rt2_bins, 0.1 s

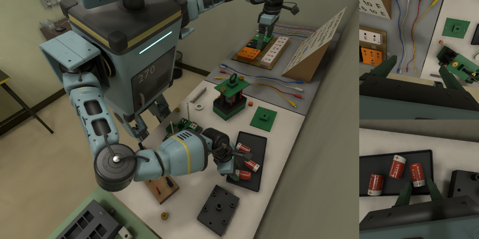R 541 -97 35, 40 17 -90, 39 -92 0, 40. L 387 438 282, 0 0 -100, 0 -100 0, 110. Base. Camera 615 -447 731, -45 48 -75, 80 60 -10

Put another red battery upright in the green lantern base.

0 128 128 127 128 128 128 161 128 128 128 128 128 128 0 128 128 128
